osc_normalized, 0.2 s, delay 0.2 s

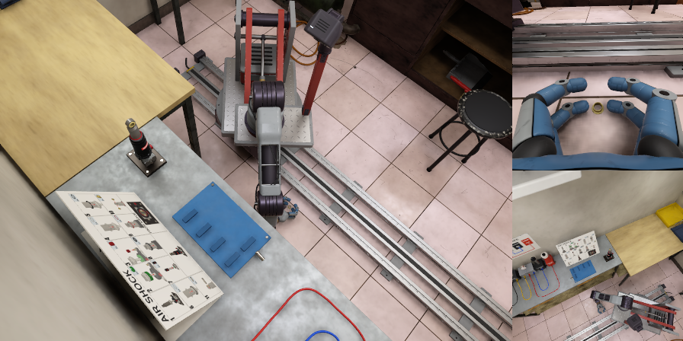R 477 186 26, -66 66 -36, 70 71 1, 26, tips 18 -21 131, 18 21 131, -18 21 130, -18 -21 131. Base. Camera 1178 -112 1907, -43 5 -90, 0 100 6

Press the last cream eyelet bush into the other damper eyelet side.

[0.000, 0.003, -0.003, 0.000, 0.000, 0.000, 0.59, 0.000, 0.000, 0.000, 0.000, 0.000, 0.000, 0.000, 0.000, 0.000, 0.000, 0.000, 0.000, 0.000, 0.000, 0.000]
